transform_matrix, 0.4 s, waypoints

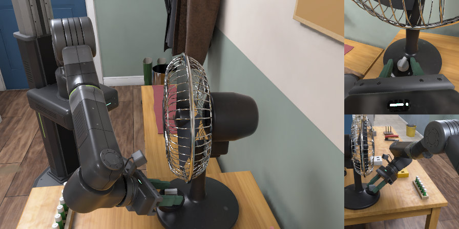R 724 -215 50, 29 82 -50, 94 -34 0, 48. Camera 1060 -638 585, -53 68 -50, 79 62 0
matrix: 0.172 0.940 0.294 0.724 0.468 -0.341 0.815 -0.215 0.867 -0.003 -0.499 0.050; gripper: 0.048

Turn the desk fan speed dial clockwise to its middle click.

matrix: 0.172 0.940 0.294 0.725 0.469 -0.341 0.815 -0.212 0.866 -0.002 -0.499 0.047
